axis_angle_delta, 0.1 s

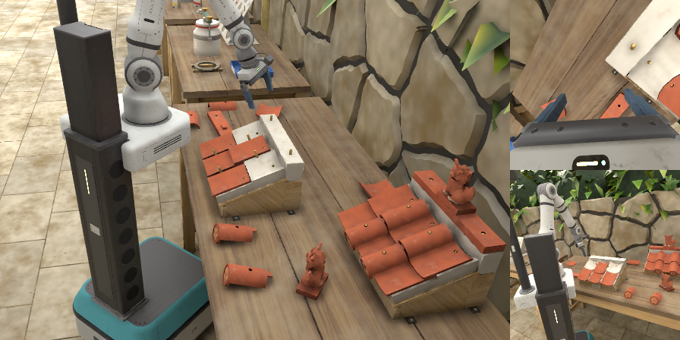R 355 -258 214, 25 -22 -94, -97 -5 -25, 110. Base. Camera -952 -1118 880, 71 47 -53, 58 -82 4

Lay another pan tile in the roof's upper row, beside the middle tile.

position: 6.0 2.7 -1.1; rotation: 0.36 -0.41 -0.84 14.3
base: 0.0 0.0 0.0
